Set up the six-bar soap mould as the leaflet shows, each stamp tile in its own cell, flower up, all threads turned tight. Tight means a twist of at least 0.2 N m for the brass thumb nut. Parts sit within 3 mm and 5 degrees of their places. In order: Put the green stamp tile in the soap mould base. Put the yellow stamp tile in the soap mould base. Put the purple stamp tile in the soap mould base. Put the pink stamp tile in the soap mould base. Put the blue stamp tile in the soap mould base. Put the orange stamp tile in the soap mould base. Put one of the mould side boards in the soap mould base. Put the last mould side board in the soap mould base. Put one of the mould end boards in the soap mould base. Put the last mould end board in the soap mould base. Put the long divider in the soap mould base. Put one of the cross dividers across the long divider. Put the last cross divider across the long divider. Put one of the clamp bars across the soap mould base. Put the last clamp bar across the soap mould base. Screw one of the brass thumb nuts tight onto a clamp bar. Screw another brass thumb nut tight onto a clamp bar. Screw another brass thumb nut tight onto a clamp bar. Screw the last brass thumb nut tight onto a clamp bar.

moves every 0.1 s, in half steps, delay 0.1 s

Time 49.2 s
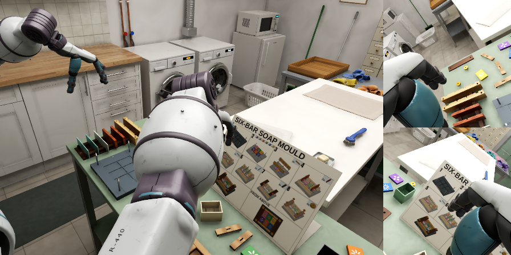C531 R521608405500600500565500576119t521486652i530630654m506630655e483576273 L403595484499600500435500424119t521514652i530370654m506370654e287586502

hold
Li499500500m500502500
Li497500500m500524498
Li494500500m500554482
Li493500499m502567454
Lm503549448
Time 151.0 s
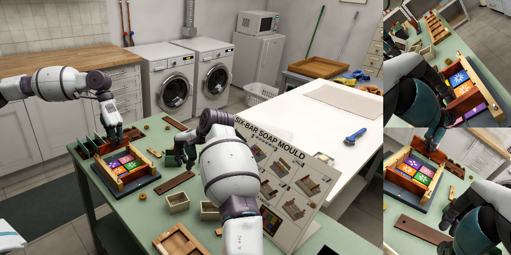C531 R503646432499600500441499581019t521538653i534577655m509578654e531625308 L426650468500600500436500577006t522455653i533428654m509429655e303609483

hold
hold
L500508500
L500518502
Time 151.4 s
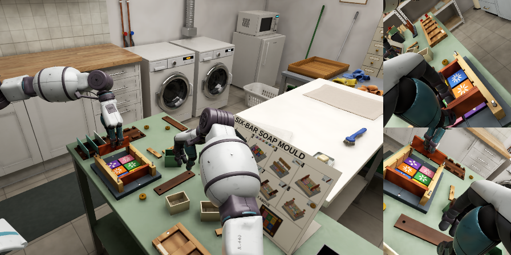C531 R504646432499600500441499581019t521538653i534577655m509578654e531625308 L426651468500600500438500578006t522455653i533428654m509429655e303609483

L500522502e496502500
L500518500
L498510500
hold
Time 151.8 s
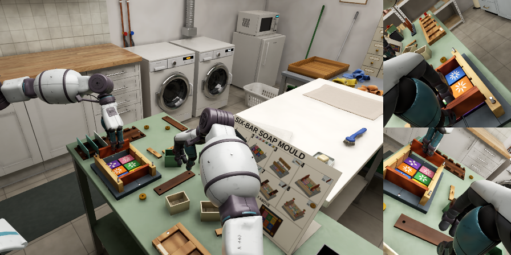C531 R504646432499600500441499581019t521538653i534577655m509578654e531625308 L426655468500600500438500579006t522455653i533428654m509429655e303610483

L500500500
hold
L500502500
L500520500
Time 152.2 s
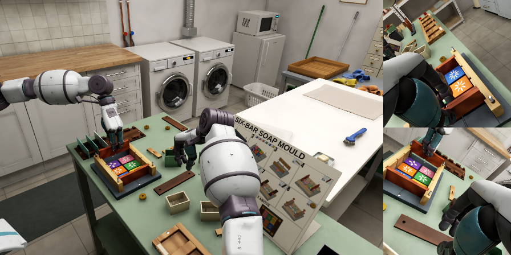C531 R503646432499600500441499581019t521538653i534577655m509578654e531625308 L426655468500600500438500578006t522455653i533428654m509429655e303611483

L500538500
L500542500
L500536500
L500520500e498502500
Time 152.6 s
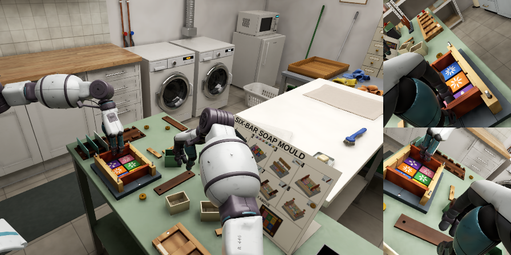C531 R504646432499600500441499581019t521538653i534577655m509578654e531625308 L426663468500600500438500578006t522455653i533428654m509429655e302615483

hold
hold
L500502500
hold
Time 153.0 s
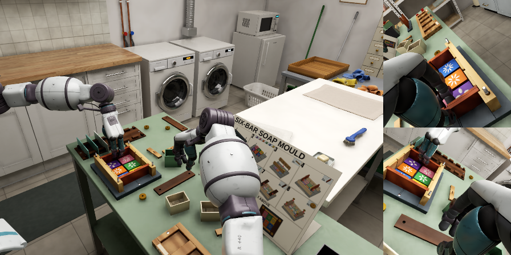C531 R503646432499600500441499581019t521538653i534577655m509578654e531625308 L426664468500600500438500578006t522455653i533428654m509430655e302614483

hold
L500500500t499492498i500504499m500506498
L500498500t501500500i500501500m500501500
Lt500501500i500499500m500499500
hold
Lt500500499i500499499m500499499
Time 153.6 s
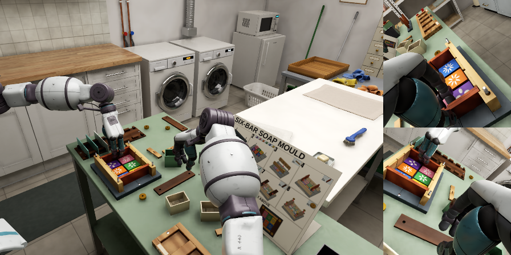C531 R504646432499600500441499581019t521538653i534577655m509578654e531625308 L426664468500600500438500578009t522457654i533427654m509428655e302614483

L500496500i500498500m500499500
L500480500t500505500i500494500m500495500
L498462504500496500500t499506500m500493500
L487450515500476500500t499505500m500495499
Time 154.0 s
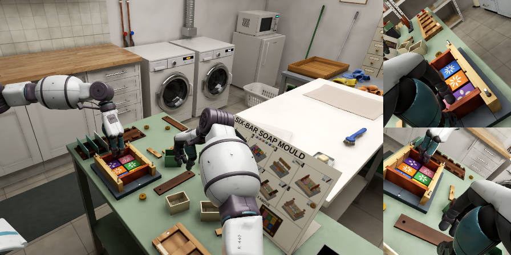C531 R504646432499600500441499581019t521538653i534577655m509578654e531625308 L426661468500600500438500578015t522459653i533423654m509425655e302614483

L474448528500456500500t500498500i501501501m500501500e441470484
L463464538500442500500i501503500e423472477
L461484544500434498500i500504500m500503500e419482475
L463498546500432498500t500496499m500502499e420490473
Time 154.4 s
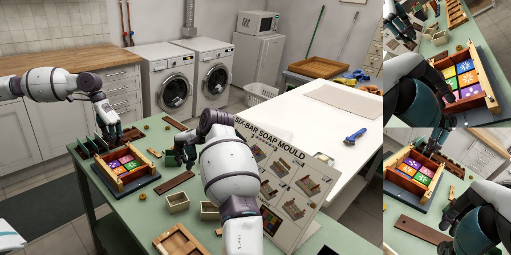C531 R503646432499600500441499581019t521538653i534577655m509578654e531624307 L419652476499600500411499546015t522459653i534423655m509424655e287608479

L461506548500430498500t500499500m500501500e426490471
L461510548500428500500i500501500e430492471
L459508547500426500500t500501500e440490472
L459510547502426498500t500501500e448488473
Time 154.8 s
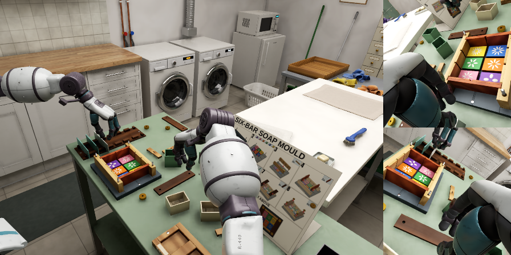C531 R504646432499600500441499581019t521538653i534577655m509578654e531624307 L411654487499600499400499493013t521458653i533425654m509425655e273605473

L461510548502428500500
L463508544502434500500
L467508538502440500500e480514493
L474508530502452500500e492520499
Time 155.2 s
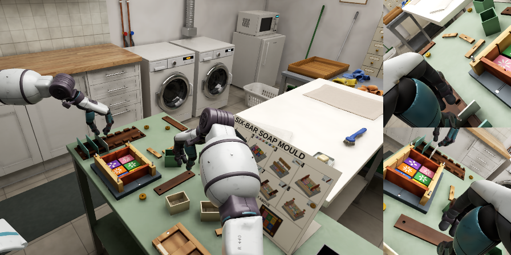C531 R504646432499600500441499581019t521538653i534577655m509578654e531625308 L403656496500600499416499446013t521459653i534425654m509425655e266606469

L483506521502468502500e500510502
L493502512502484502500e500496500
L500502502e500496500
Le500498500
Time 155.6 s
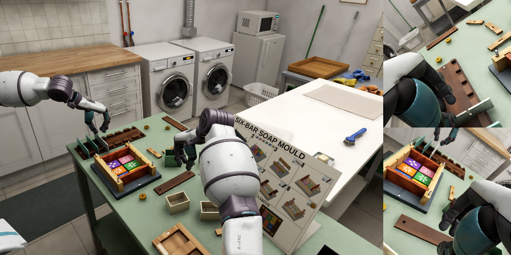C531 R503646432499600500441499581019t521538653i534577655m509578654e531625308 L400656499500600499425500433013t521459653i534425654m509425655e265607469

hold
hold
L500524500
L500548500t500499500i500501500m500502500
